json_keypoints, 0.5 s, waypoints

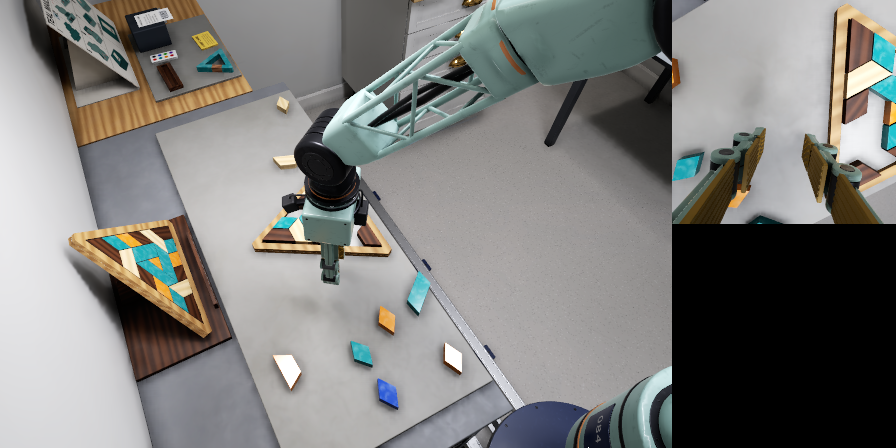R 748 -113 105, 1 -1 -100, 14 -99 1, 50. Base. Camera 582 345 926, 19 -55 -81, -95 -31 -1
{"arm": {"points": [746.7, -112.4, 225.2, 742.5, -78.6, 104.9, 752.7, -148.3, 105.6]}, "base": [0.0, 0.0, 0.000]}

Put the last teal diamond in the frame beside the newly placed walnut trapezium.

{"arm": {"points": [657.1, 21.4, 205.0, 656.9, 56.6, 85.0, 656.1, -13.9, 85.1]}}
